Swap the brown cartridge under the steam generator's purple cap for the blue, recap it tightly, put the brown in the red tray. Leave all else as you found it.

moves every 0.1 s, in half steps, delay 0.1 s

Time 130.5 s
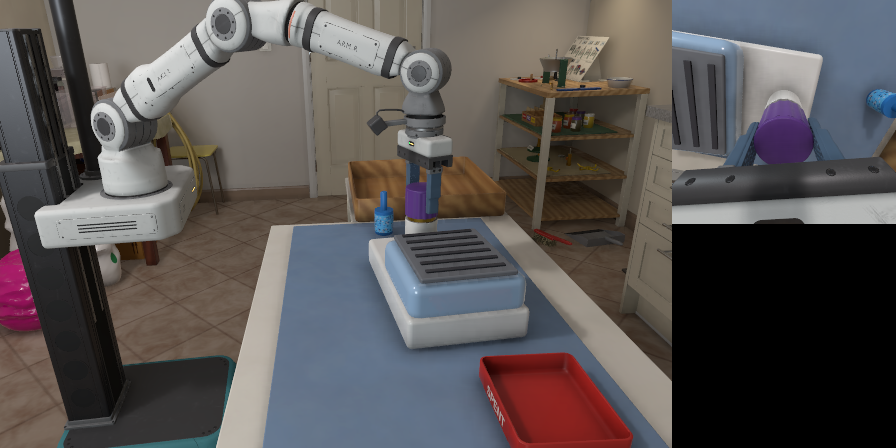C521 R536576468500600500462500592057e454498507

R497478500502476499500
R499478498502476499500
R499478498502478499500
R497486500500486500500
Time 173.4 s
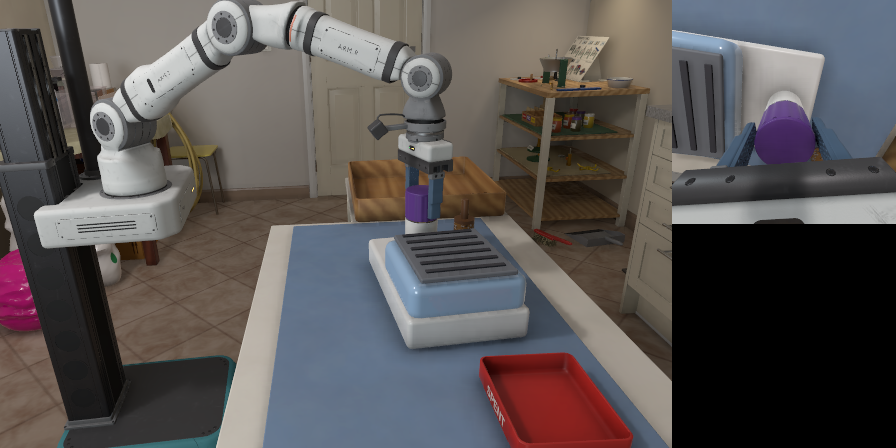C521 R537578468499600500454500589067e455499507

R498500501502378499500
R498500501502378499500
R500500500500378500500
R500500500500378500500
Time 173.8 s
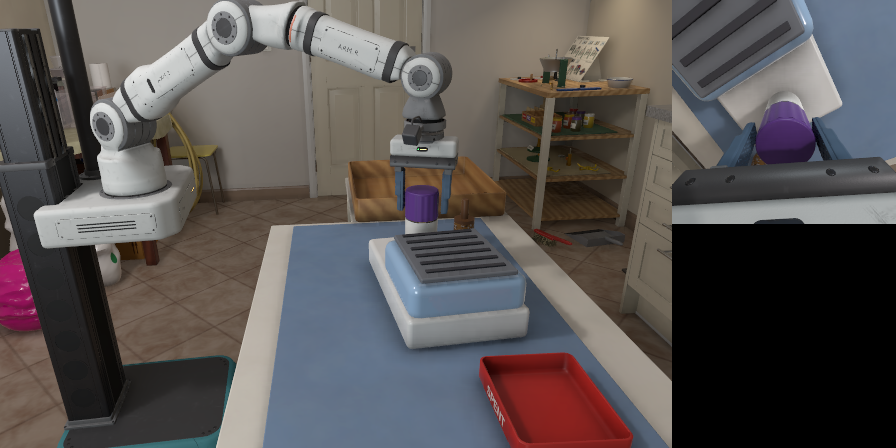C521 R537578468499600500402499520067e455500507

R500500500502386499477
R499498498502428499500
R500500500500474500500
hold
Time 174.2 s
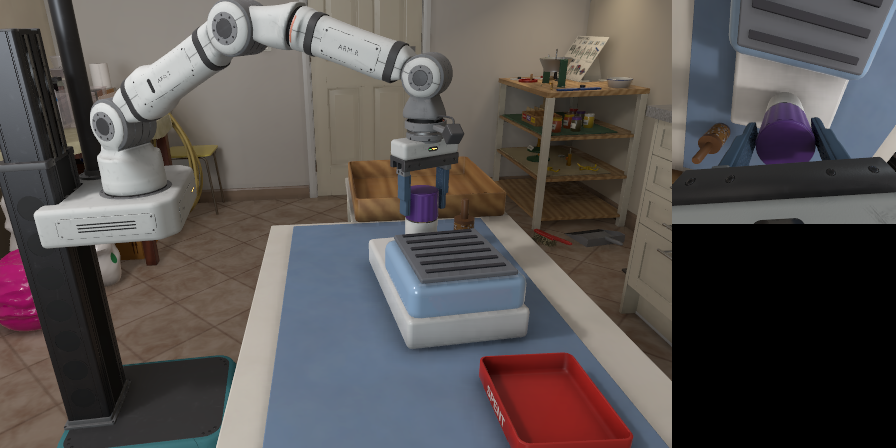C521 R537578468499600500410499456060e455500506

hold
R502500503500500500500
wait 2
R502500503500550500500
R502500503500600500500
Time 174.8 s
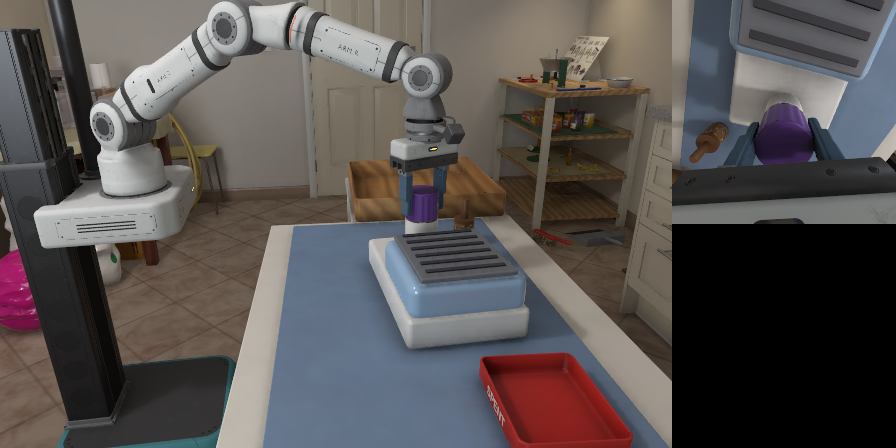C521 R536578468499600500411499455057e455500506

R502500503498622501500
R502500503498624501500
R504500502498626501500
R504500502498626501500
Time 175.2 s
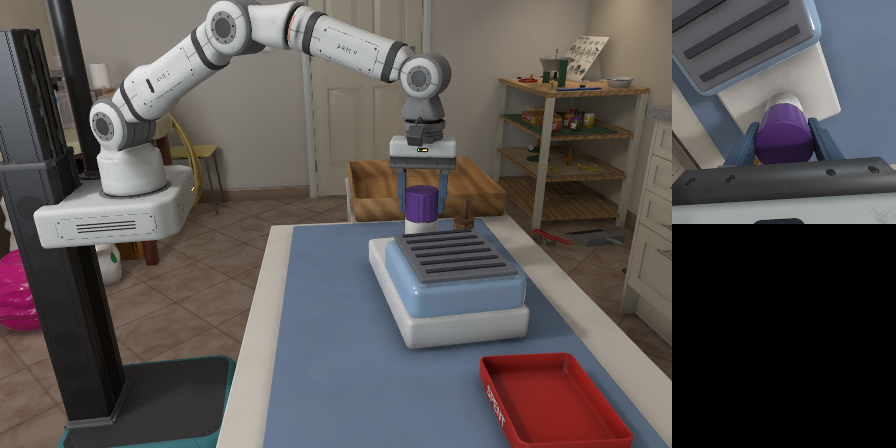C521 R536578468499600500405499532057e455499506

R504500502498624501500
R506500501498624501500
R506500501498624501500
R506500501498624501500
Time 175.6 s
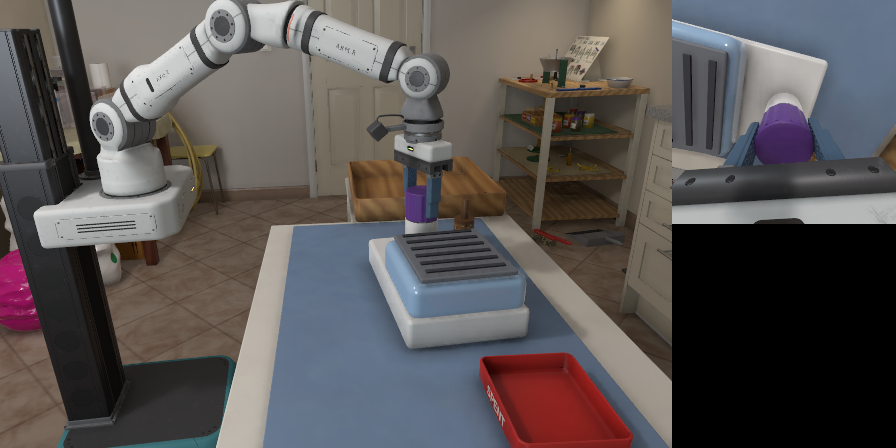C521 R536578468500600500466500594057e455499506

R507500500500626503500
R507500500500626503500
R506500498498624501500
R506500498498624501500
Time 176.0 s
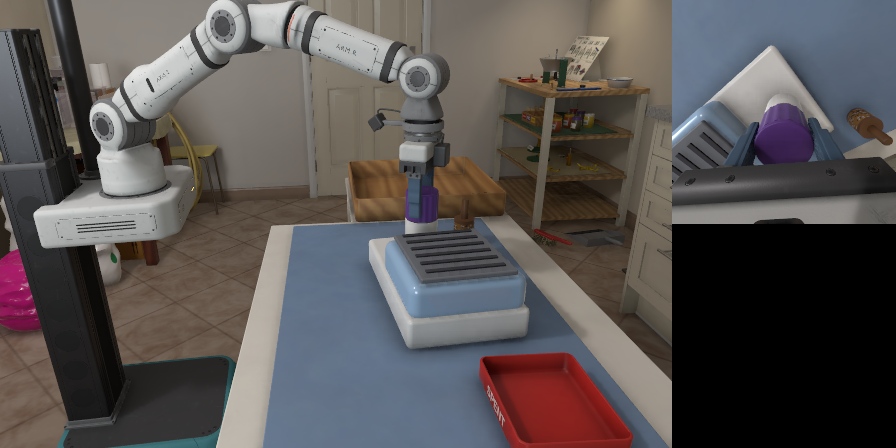C521 R536578468499600500553500585057e455499507

R505500497498624501500
R505500497498624501500
R504500495498626501500
R504500495500622503500
